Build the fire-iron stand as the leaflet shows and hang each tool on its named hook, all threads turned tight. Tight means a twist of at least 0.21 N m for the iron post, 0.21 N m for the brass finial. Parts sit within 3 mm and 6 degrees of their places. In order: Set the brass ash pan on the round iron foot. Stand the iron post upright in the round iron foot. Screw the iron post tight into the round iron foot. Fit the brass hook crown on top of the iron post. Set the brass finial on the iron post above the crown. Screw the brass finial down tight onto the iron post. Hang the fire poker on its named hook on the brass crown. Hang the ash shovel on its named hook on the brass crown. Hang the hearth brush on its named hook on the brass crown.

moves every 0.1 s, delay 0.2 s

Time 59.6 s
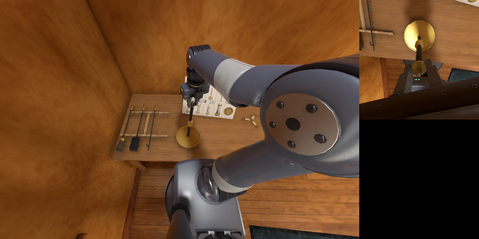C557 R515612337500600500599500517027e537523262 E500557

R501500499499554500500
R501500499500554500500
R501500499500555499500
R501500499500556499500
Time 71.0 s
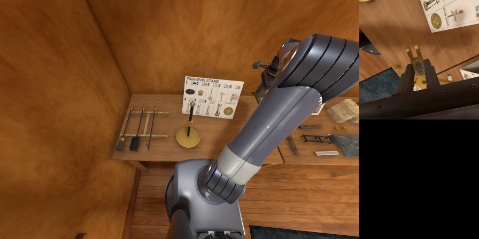C557 R604617361499600500524500597021e561534293 E500557

hold
R500499499
hold
hold
R500499499
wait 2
R500499499 B500503500
B500513500
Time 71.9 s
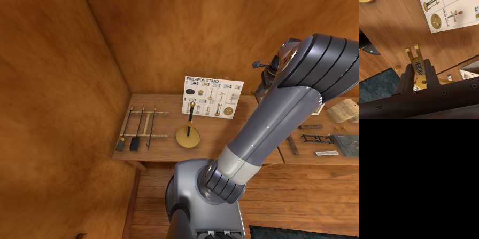C557 R604618361499600500524500597021e561534293 E500557

B500526500
B499539500
B499550500
R499498499500500499500 B499557501
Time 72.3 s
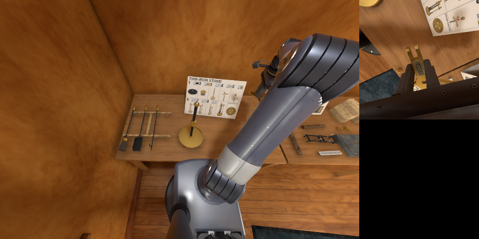C557 R604618361499600500524500597021e563534293 E500557

B500559501
R500499499 B500559500
B499557500
B499550501
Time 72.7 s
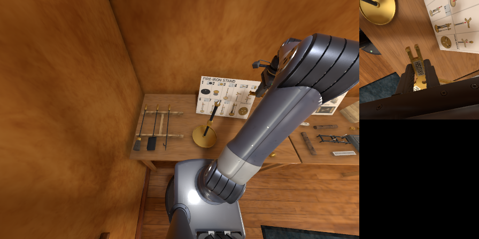C557 R605618361500600500524500597021e561534293 E500557

B499541500
B500529500
B500515500
hold
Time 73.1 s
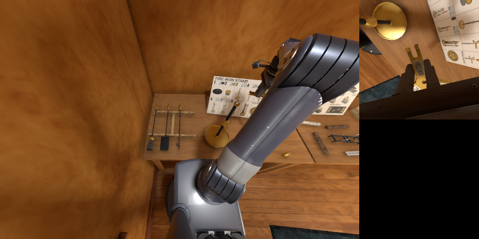C557 R605617361500600500524500597021e563533293 E500557

hold
hold
hold
hold
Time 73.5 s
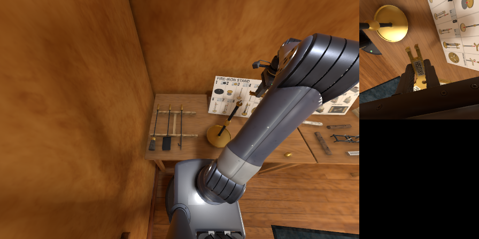C557 R604618361500600500524500597021e561534293 E500557

R494494497499502500500
R487489494498504500500
R476480491498507499500
R467473487497511500500
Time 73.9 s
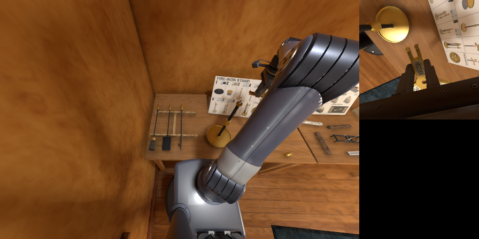C557 R602616360500600499527501596021e560533292 E500557

R458467483497515500500
R452466482498516500500
R448470482500514499500
R448478482501511500500
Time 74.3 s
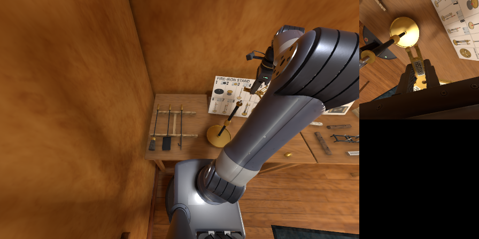C557 R582601353499600496549504587021e550527282 E500557

R451489483502505500500
R456498486502500500500
R468504490502497500500
R482505495501496500500
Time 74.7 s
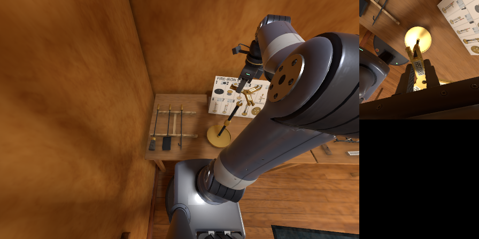C557 R562598346500600499554501584021e541523268 E500557

R492503497
R498501499500499500500
hold
hold
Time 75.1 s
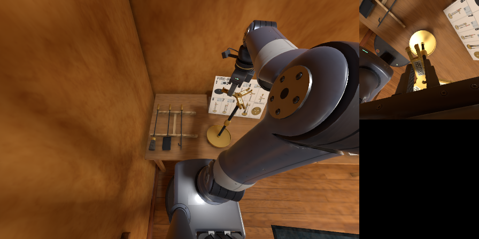C557 R558600345500600500551500586021e540523265 E500557

hold
hold
R501499500
R502499500
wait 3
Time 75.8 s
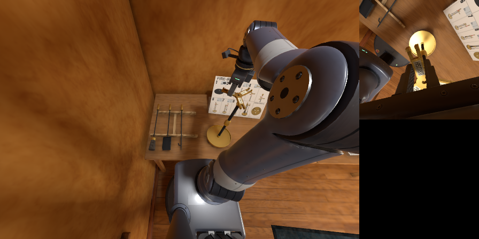C557 R559600345500600500551500586021e540523266 E500557

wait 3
R502500499
R505501497
R509502495501500499500
R511504494
R510505494
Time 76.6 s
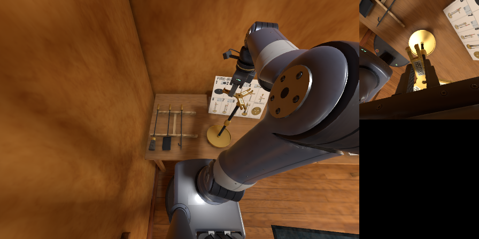C557 R561601344500600501551499586021e540523265 E500557

R507505496500501500500
R504504498
R501505499
R500506500
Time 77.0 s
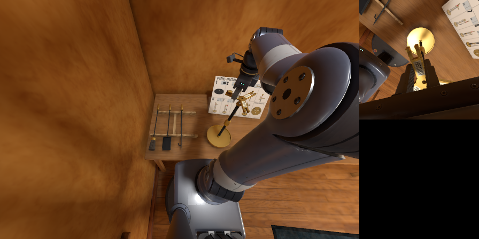C557 R564603343500600501552499586021e540523265 E500557

R500507500
R501508499
R501508499
R500507499
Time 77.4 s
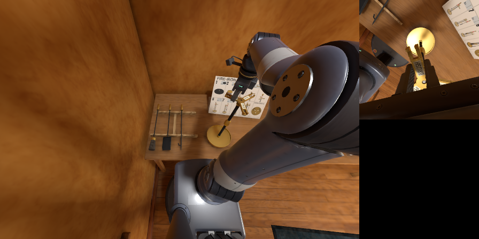C557 R564607343500600501552499586021e541523265 E500557

R500504500
R500501500
hold
hold
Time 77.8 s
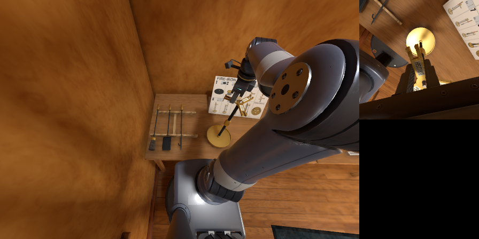C557 R564609343500600501552499586021e541523266 E500557

R501500499501500500515
hold
hold
R500500500
hold
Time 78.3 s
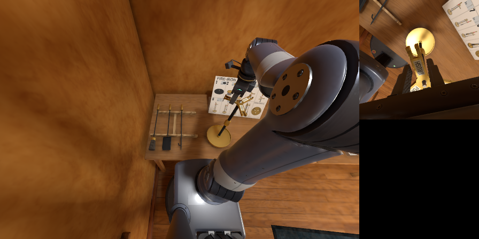C557 R564609343500600502552498586036e541523266 E500557

hold
R500495499
R500489499
R501480500
R504473500500501500519
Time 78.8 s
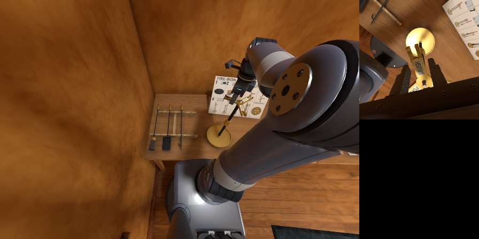C557 R564608343500600502552499586036e540523265 E500557

R513473497500504500500
R524477493500507500500
R538488489499511500500
R550501486499515501500
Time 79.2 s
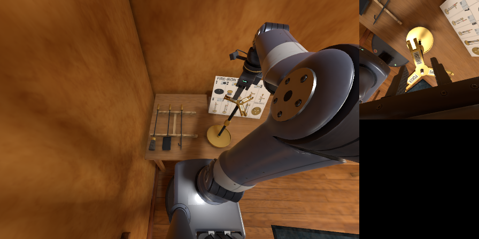C557 R567597342500600502555498584055e540523263 E500557

R555514483498516501500
R555522481497515502500
R553530481496514503500
R549534482496512503500
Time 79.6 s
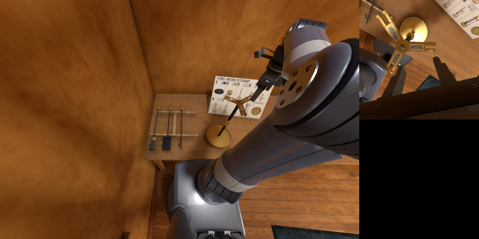C557 R589599336499600500572501570055e546524268 E500557

R548538481496511502500
R547541481496509502500
R545543482497508503500
R543543483498507503500
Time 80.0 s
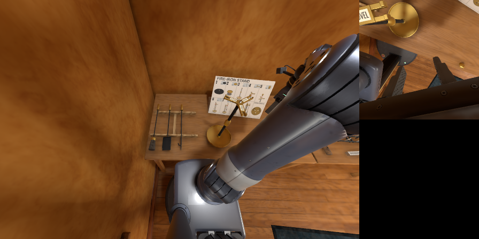C557 R610614328493600495583509555055e560528277 E500557

R542543483498507502500
R543545483499506501500
R543545484500505500500
R542545485500504499500
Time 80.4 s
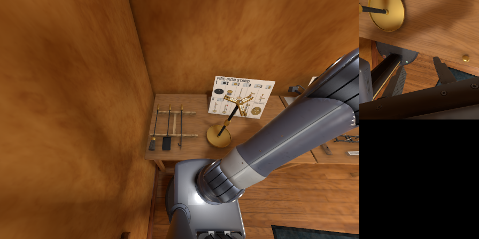C557 R632635319487599493588515545055e578536284 E500557

R542544486501503499500
R543545485501503498500
R544545485502502497500
R544543486502501496500
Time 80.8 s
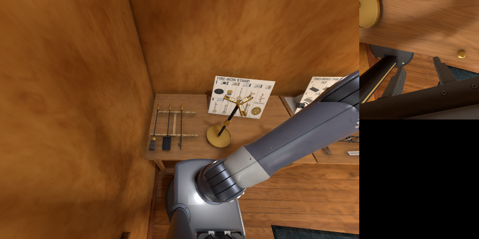C557 R651655313487599494591514540055e596550286 E500557

R545542487502501495500
R545542487502501494500
R543538487503501493500
R537532489502500494500
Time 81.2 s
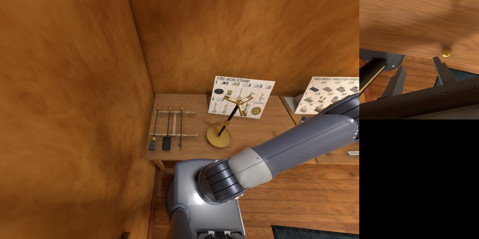C557 R668672308492600497592509538055e611567284 E500557

R527523493501500495500
R517514496501500496500
R507505498
hold
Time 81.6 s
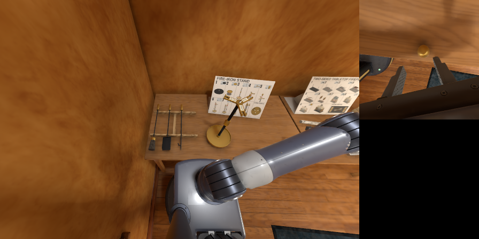C557 R683685303499600499593501538055e618578282 E500557

hold
hold
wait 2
R498498501
hold
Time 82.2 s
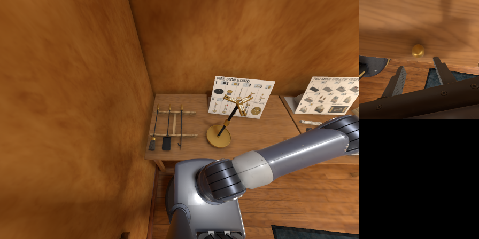C557 R684685303500600500592500538055e618578282 E500557

hold
hold
R498504500
R498510502
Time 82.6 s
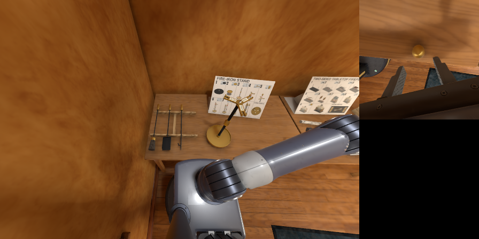C557 R684685303500600500592500538055e618578283 E500557

R498517503
R498522504
R498525503
R498523502
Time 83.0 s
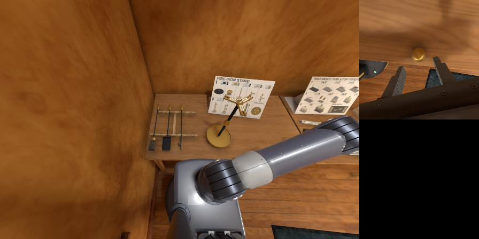C557 R683694305500600500592500538055e619583284 E500557

R498521501
R499517501
R499511500
R499507500
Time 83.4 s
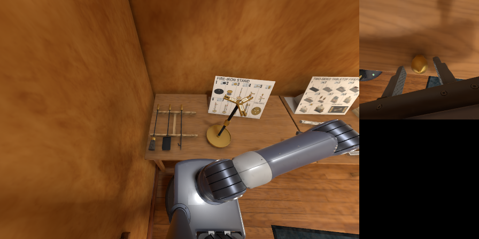C557 R683702305500600500592500538055e621590285 E500557

hold
hold
hold
R499499500500500500460
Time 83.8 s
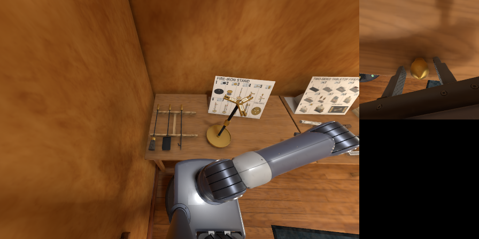C557 R683704305500600500592500538055e622591285 E500557

R499499500500500500460
R499500500500500500460
R499500499500500500460
hold
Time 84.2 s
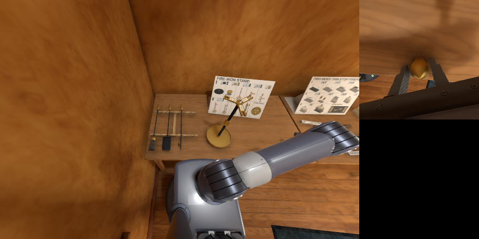C557 R683704305500600500592500538031e622591285 E500557

hold
R499499500
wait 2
R499495500
R499489500
R498480500
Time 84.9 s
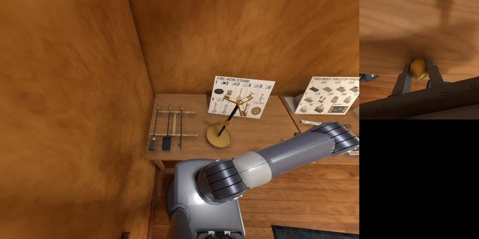C557 R683704305500600500592500538031e621591285 E500557

R496472501500499500500
R487466502499498502500
R477462504499496504500
R466460506498493506500
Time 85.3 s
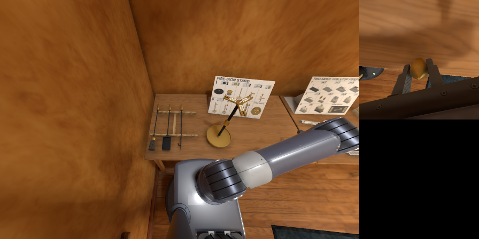C557 R680693306499600499592501539031e618581285 E500557

R458457507497491507500
R454455509497490506500
R454455510498489505500
R455454511499489505500
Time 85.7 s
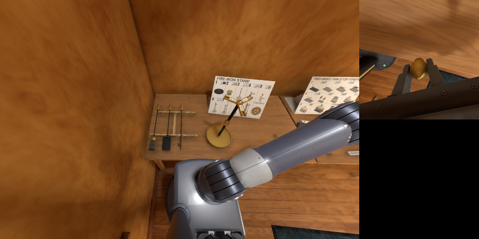C557 R661672309490599495585511552031e608564286 E500557

R456453511499488504500
R457452511500488502500
R457451512501487501500
R457452512501486501500
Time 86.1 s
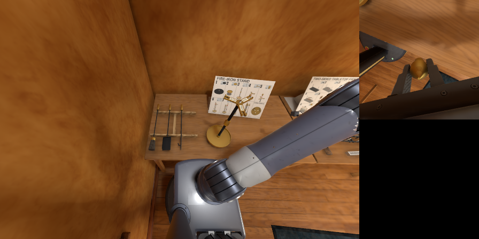C557 R642652314488599492574514566031e592546286 E500557

R458452513501486501500
R458453513502485500500
R457453513503484498500
R457454513504483498500
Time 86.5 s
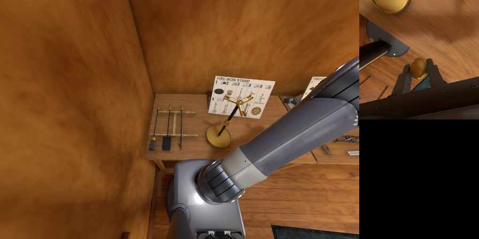C557 R626634319489599492560513579031e573533282 E500557

R457455513504482498500
R455455513505481497500
R453457513505480497500
R451459513505478497500
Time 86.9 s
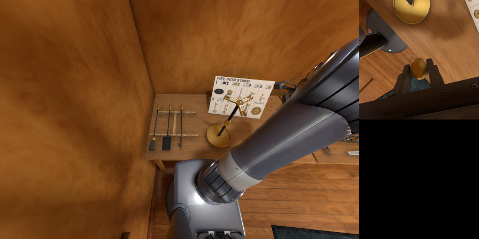C557 R607615324496600496537506593031e553525272 E500557

R450463513506476497500
R448470513505474498500
R446477514503472499500
R449488514500473500500
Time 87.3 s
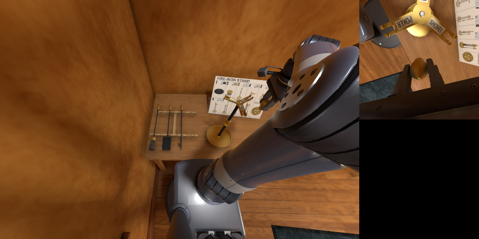C557 R585599330501600503502497600031e539523259 E500557

R455498512498476501500
R467503510498481501500
R479505506498488501500
R491504503499495501500
